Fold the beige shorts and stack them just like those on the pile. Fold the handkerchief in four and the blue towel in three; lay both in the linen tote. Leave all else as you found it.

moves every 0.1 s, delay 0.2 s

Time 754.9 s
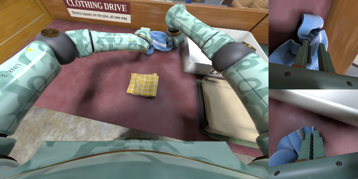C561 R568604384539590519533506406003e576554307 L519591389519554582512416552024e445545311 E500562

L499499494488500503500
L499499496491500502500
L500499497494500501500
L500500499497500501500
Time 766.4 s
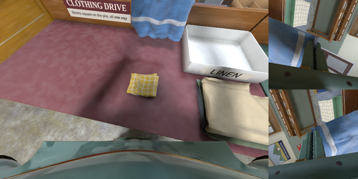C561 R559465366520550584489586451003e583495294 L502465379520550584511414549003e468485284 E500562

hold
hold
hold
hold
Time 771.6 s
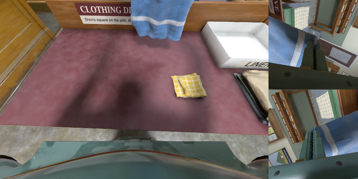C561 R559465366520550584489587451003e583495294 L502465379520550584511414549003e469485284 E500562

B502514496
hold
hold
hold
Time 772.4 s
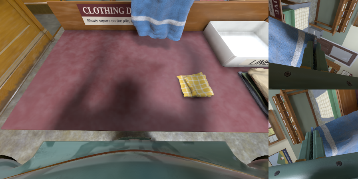C561 R559465366520550584489587451003e583495294 L502465379520550584511414549003e468485284 E500562

hold
hold
L500499499
L500499499
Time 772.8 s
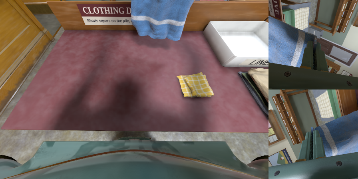C561 R559465366520550584489587451003e583495294 L502465379520550584511414549003e468485284 E500562

R500499499
hold
hold
hold
hold
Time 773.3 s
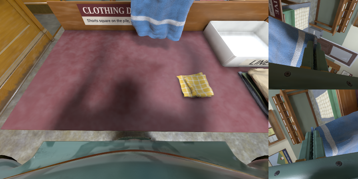C561 R559465366520550584489587451003e583495294 L502465379520550584511414549003e467485284 E500562

hold
hold
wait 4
R496502502500499500500 L496500502500499500500e482501508
R492504506500498500500 L491504503500498500500e463501518
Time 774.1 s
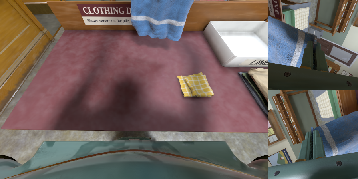C561 R559465366520550584489587451003e583495294 L502465379520550584511414549003e467485284 E500562

R487506510500498500500 L485507505500498500500e459504517
R485508512500497500500 L484510505500497500500
R485508513501497500500 L484509505500497500500
R484508514501496500500 L483509506500496500500
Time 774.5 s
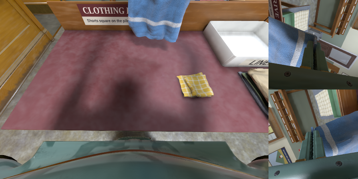C561 R554468371516550585491586451003e580496296 L497468382516550585509414550003e454486291 E500562

R481509515500496500500 L480509507500496500500
R480511516500496500500 L479510508500496500500
R480511516501496500500 L480510507500496500500
R481510516501496500500 L480511507501496501500
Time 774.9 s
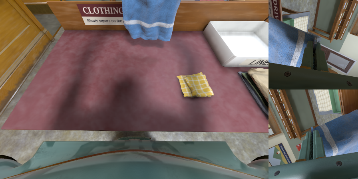C561 R547472377512550586493586450003e576499299 L490472385512550586506414550003e445488294 E500562

R481509515500496500500 L480510507501496501500
R481509514500496500500 L481509507500496500500
R483508513501496500500 L483508506500496500500
R486508512501496500500 L486508505500497500500
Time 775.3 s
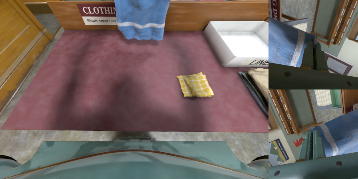C561 R538477385507550586496587450003e570501301 L481477389506550586503413550003e438491296 E500562

R488507510500497500500 L487506504500497500500
R489506507500498500500 L489506503
R494508500500499500500 L493509498500499500500e488501501
R498512495499499500500 L498512494499499500500e486501499
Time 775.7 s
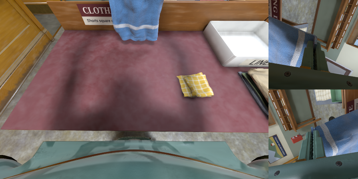C561 R533480389504550586498587450003e566502302 L476480391503550586502413550003e434493298 E500562

R500514491 L500514490498500500500
R501514488498500500500 L501514488498500500500
R500513485497500500500 L499514485497500500500
R500511482496500500500 L499512482497500500500
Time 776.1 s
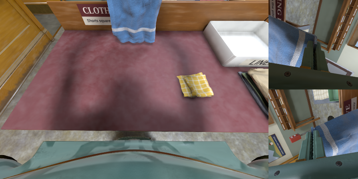C561 R533486386503551586498586449003e571507304 L475486387503552586502414552003e428494298 E500562

R500510478496500500500 L499510478496500500500
R499510475496500500500 L499509475495500500500
R499509472495500500500 L500509472494500500500
R499508470493500500500 L500509470494500500500
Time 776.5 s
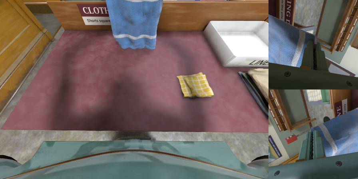C561 R532491377503555583498583445003e576509304 L475491379503556583502417556003e421494296 E500562

R499508469492500500500 L499509469493500500500
R499510469492500500500 L499510469492500500500
R500513471493500500500 L499512471492500500500
R500515472493500501500 L499515472492500501500
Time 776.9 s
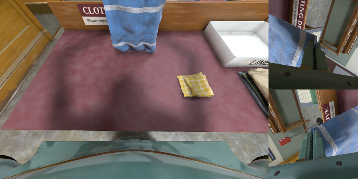C561 R532495365503563577498578437003e581507302 L475495366503563577502423563003e415492293 E500562

R499517474492500501500 L500518473492500501500
R499518475492500500500 L500519474493500500500
R499519476492500500500 L499519476493500500500
R499519477493500500500 L499519478493500500500
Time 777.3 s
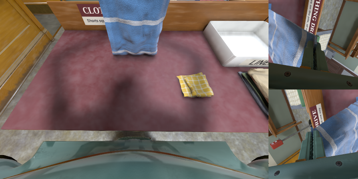C561 R532502354502571571498571429003e587504298 L475502355502571571502429571003e411490290 E500562

R500519478493500500500 L500519478493500500500
R500518479493500500500 L500518479493500500500
R499517480493500501500 L499517480493500500500
R499517481493500501500 L499517482493500501500
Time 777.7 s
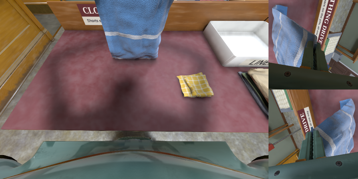C561 R532510344502577564498564423003e592503295 L474511346502577564502436577003e407490288 E500562

R500515483494500500500 L500516483494500501500
R500515485495500500500 L500515484494500500500
R499514487495500500500 L499514486495500500500
R499512488495500500500 L499512488495500500500
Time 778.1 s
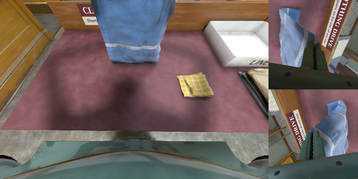C561 R531517337502582557497557418003e595502293 L474518339502582557503443582003e405490287 E500562

R500507493 L500507493
R500502497
hold
hold
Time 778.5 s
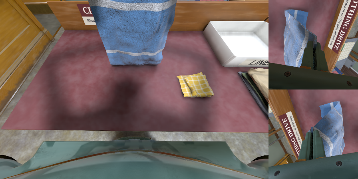C561 R531521334502585553497553416003e596502293 L474521336502585553503447585003e405491287 E500562

hold
hold
hold
hold
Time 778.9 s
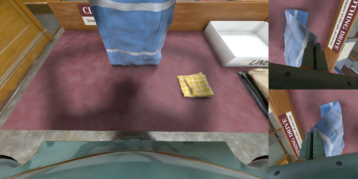C561 R531521334502585553497553416003e596502293 L474521336502585553503447585003e405491287 E500562

R500499499499500500500
hold
hold
hold
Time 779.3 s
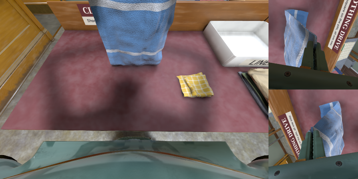C561 R531521334502585553497553415003e595502293 L474521336502585553503447585003e405491287 E500562

hold
hold
hold
hold
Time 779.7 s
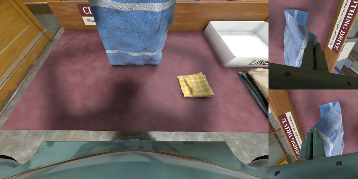C561 R531521334502585553497553415003e595502293 L474521336502585553503447585003e405491287 E500562

hold
hold
hold
R500504494499500500500 L500505494498500500500
R499509489497500500500e501503501 L500510488497500500500
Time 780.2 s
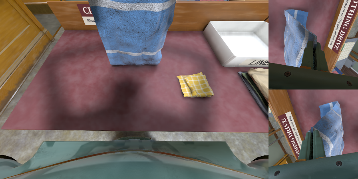C561 R531521334502585553497553415003e595502293 L474521336502585553503447585003e405491287 E500562

R498512486496500500500 L499512486496500500500
R498514485495500500500 L498513485495500500500
R499514484495500500500 L498514484495500500500
R499515484495500500500 L499515483495500500500
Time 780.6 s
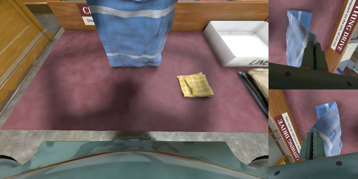C561 R530526329502587548497548413003e596503292 L473526331502587549503451587003e403491286 E500562

R499516483495500500500 L499516483495500500500
R498516483495500500500 L498516483494500501500
R498517482494500501500 L498517481494500501500
R498518481494500501500 L499518480494500500500
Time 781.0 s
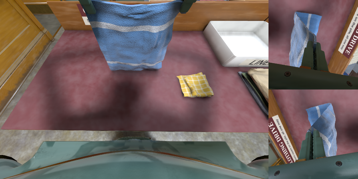C561 R530532323502590543497543410003e598503292 L473532325502590544503456590003e401492285 E500562

R499519480494500500500 L499519480494500500500
R498519480494500500500 L498519480494500500500
R498520479493500500500 L498520480493500500500
R498521478493499500500e502509504 L499521479493500500500
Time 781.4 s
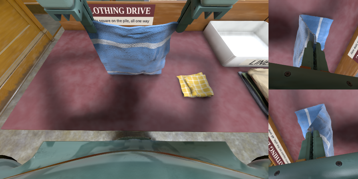C561 R529540315501593536497536407003e599505292 L472540317501593536503464593003e400493285 E500562

R499522477493500500500e502511505 L499522477493500500500
R499522476493500500500 L498522475493500500500
R498523475492500500500 L498523474492500500500
R498524475492500500500 L498523474492500500500
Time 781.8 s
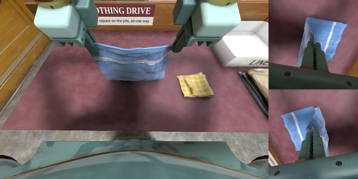C561 R529549306501596526497526404003e599508294 L471549308501596527503473596003e398495286 E500562

R498524476492500501500 L499524476492500501500
R498523478493500501500 L499523478492500500500
R499522482493500500500 L499522482493500500500
R499521486493500500500 L499521486493500500500
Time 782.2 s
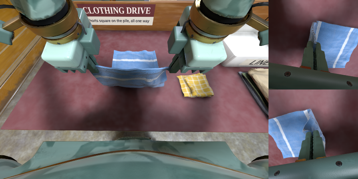C561 R528559295501599516497516401003e599513296 L471559297500599516503484599003e398499288 E500562

R500521489493500500500 L500521488493500500500
R500520491494500501500 L500519491494500500500
R500517493494500501500 L500516493494500500500
R500514496494500500500 L500514496493500500500
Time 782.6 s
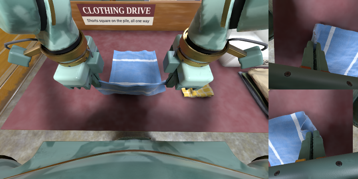C561 R527569289500600505497505400003e598519298 L470570291500600505503495600003e398504292 E500562

R500510503493500500500e501518503 L500510503493500500500
R500507510492500500500e502517502 L500507510492500500500
R501505518491500500500 L500505518492500501500
R501504522492500500500 L500505522492500501500
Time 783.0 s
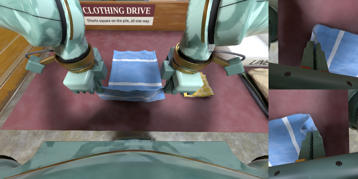C561 R527574289500600496497496400003e599526299 L470574292500600496503504600003e398509295 E500562

R501505524492500500500 L501505523492500500500
R501506523492500500500 L501506523492500500500
R501508522492500501500 L500508522492500500500
R501510521492500501500 L500510521492500500500
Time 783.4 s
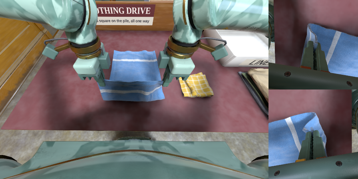C561 R528576299500599483497483402003e599530300 L471577301500599484503516599003e400514298 E500562

R501512520492500500500 L500512520492500500500
R500512519493500500500 L500513519492500500500
R500512518493500500500 L501512518493500500500
R501513517493500500500 L501512517493500501500
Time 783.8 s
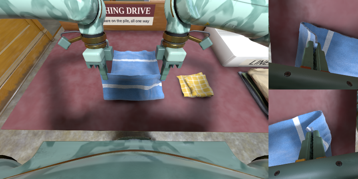C561 R528582309499595470497470405003e597535301 L471582311499595470503530595003e404519301 E500562

R500513515494500500500 L500512515493500501500
R500512513494500500500 L500513514494500500500
R500511512495500500500 L500512512495500500500
R501511511495500500500 L500511510495500500500
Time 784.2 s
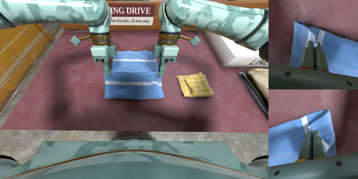C561 R528587315499592461497461408003e592539303 L471587317499592461503539592003e409524305 E500562

R501511509495500500500 L501511509495500500500
R500510508496500501500 L500510508495500500500
R500506505 L500506505
R500502501499500500500
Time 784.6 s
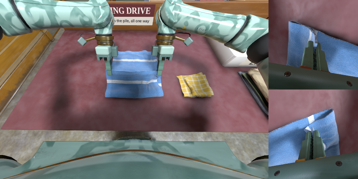C561 R528592320499589454497454411003e589542305 L471592322499589454503546589003e414529307 E500562

hold
hold
hold
R501504503498500500500 L501504503498500500500
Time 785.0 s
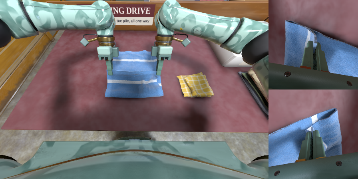C561 R528593321499588453497453412003e588542305 L471593323499588453503547588003e414529307 E500562

R503508507497500500500 L502508506496500501500
R503512509496500500500 L502511507495500501500
R503512508496501500500 L503512507496500500500
R502511506 L502511506
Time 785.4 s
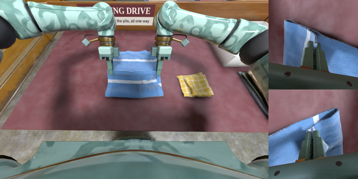C561 R529595323499586450497450414003e586544306 L472595325498586450503550586003e418532309 E500562

R502509505499500500515 L501509505499500500515
R501504500 L501504500
R500498496 L500499496
R500497496502500500500e504503498 L500497496502500500500
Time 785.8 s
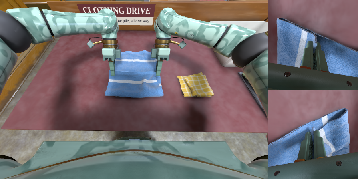C561 R530600325498585447497447416018e584547306 L473600327498585447503553585016e421535310 E500562

R500498499503500500500 L500498499503500500500
R500500503506500500500 L500500503506500500500
R500500506510500500500 L500500506510500500500
R500501508514500499500 L500500509514500499500
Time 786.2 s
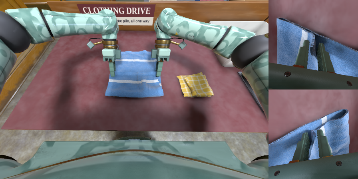C561 R530599325498586449497449414018e586548305 L473600327498586449503551586018e419534309 E500562

R500501511516500499500 L501501511516500499500
R501501514517500500500 L501501514517500499500
R501501515516500500500 L500501515516500500500e491494497
R501500516515500500500 L500500516516500500500
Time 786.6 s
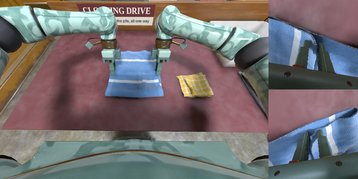C561 R530600329499595468497468405018e590549304 L473600331499595468503532595018e414533308 E500562

R500499517514500499504 L500499517514500500504
R500495519511500499500 L500495519511500499500
R500491520507500500509 L500491520507500500512
R500484524504500500500 L500484524504500500500
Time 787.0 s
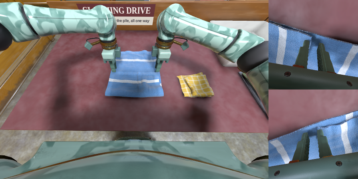C561 R530600336500599489497489401022e591550303 L473600338499599489503511599022e412531307 E500562

R499479526503500500508 L500479526502500500508
R497478529 L498479529
R497480532501500500504 L498480533501500500504
R498485534 L498485536
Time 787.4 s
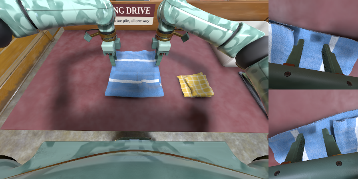C561 R530592349500600495497495400038e586545306 L473592350500600494503506600038e417529308 E500562

R498490534 L499491534
R498496532 L499497531
R498502527 L498502528
R498506520 L498506521
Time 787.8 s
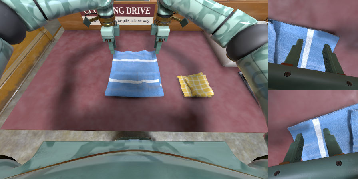C561 R529588362500600494497494400042e573542309 L472588363500600494503506600042e428530311 E500562

R499508515 L499508515
R500505508 L500506508
hold
R500500499500500500500
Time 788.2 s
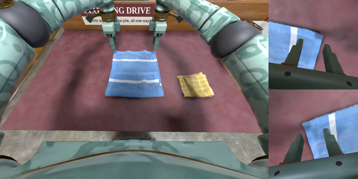C561 R529590370500600495497495400042e565542310 L472590371500600494503506600042e436533311 E500562

R500500499
hold
hold
hold
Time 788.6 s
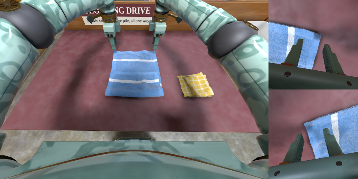C561 R529590370500600495497495400042e565542310 L472590372500600495503505600042e436533311 E500562

L500498500
hold
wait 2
R499504500 L501504500
R499510500 L501510500
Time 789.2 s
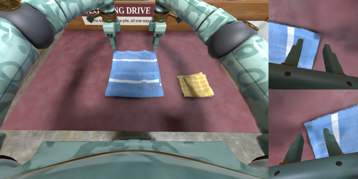C561 R529590370500600495497495400042e565542310 L472590372500600495503505600042e436533312 E500562

R498515500 L502515500499500500500
R498517500499500500500 L502517500
R499518501 L502517500
R499518501 L502517499
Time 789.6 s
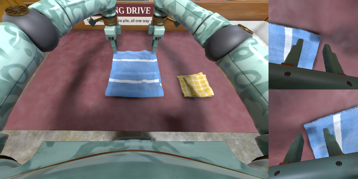C561 R528596370500600494497494400042e563545310 L473596372500600494503506600042e439537312 E500562

R499516500 L502515499
R499512500 L501512500499501500500
R499506500500500500500 L500506500
R500502499 L500502499500500500500
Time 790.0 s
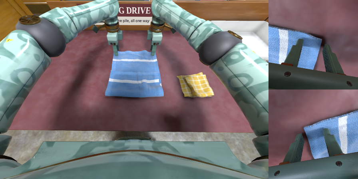C561 R528604371500600494497494400042e561548310 L473603372500600493504507600042e441541312 E500562

hold
L500499499
hold
R500500500 L500500500
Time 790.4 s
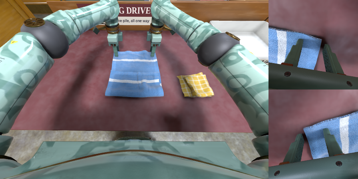C561 R528604371500600493497493400042e561549310 L473603372500600493503507600042e441541311 E500562

R500501499 L500502500
R500502499 L500503499
R500503499 L500503499
R499503499 L500503499
R500503500
